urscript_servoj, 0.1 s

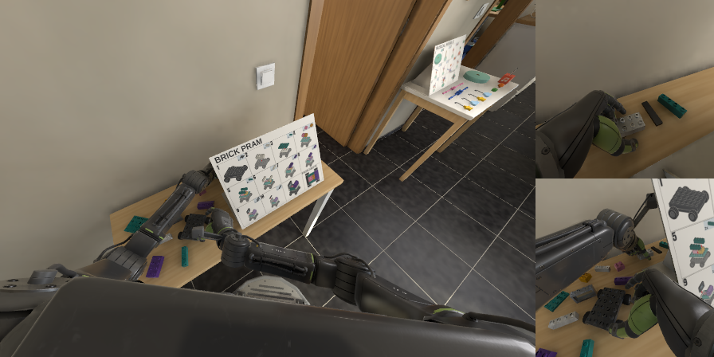R joints 24 -2 -83 91 -17 -55 112, 309 258 822, -1 72 -69, 100 1 0, 50, tips 15 2 124, 15 91 125, 6 44 74, -10 40 66, -21 39 60. L joints 14 29 -22 86 13 -45 72, 564 257 776, 31 -43 -85, -81 -59 0, 34, tips 15 -13 125, 15 -81 126, 6 -44 74, -10 -40 66, -21 -39 59. Torso joints 463. Base. Camera 94 10 1423, 59 6 -81, 11 -99 0
servoj([0.4275, -0.0372, -1.4498, 1.5916, -0.2971, -0.9574, 1.9577]) # right
rq_move(122) # right
set_thumb([0.015, 0.002, 0.124]) # right
set_index([0.015, 0.091, 0.125]) # right
set_middle([0.006, 0.044, 0.074]) # right
set_ring([-0.010, 0.040, 0.066]) # right
set_little([-0.021, 0.039, 0.060]) # right
servoj([0.2516, 0.5044, -0.3915, 1.4974, 0.2235, -0.7817, 1.2595]) # left
rq_move(164) # left
set_thumb([0.015, -0.013, 0.125]) # left
set_index([0.015, -0.081, 0.126]) # left
set_middle([0.006, -0.044, 0.074]) # left
set_ring([-0.010, -0.040, 0.066]) # left
set_little([-0.021, -0.039, 0.059]) # left
set_torso([0.463])
set_base([0.000, 0.000, 0.0000])

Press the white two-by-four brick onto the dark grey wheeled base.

servoj([0.4557, -0.0532, -1.5071, 1.5126, -0.3285, -0.9221, 2.0554]) # right
set_middle([0.006, 0.044, 0.075]) # right
set_ring([-0.010, 0.041, 0.066]) # right
servoj([0.2512, 0.5082, -0.3886, 1.5158, 0.2234, -0.7975, 1.2622]) # left
rq_move(154) # left
set_thumb([0.013, -0.011, 0.125]) # left
set_index([0.014, -0.083, 0.125]) # left
set_little([-0.021, -0.039, 0.060]) # left
set_base([0.000, 0.000, -0.0005])
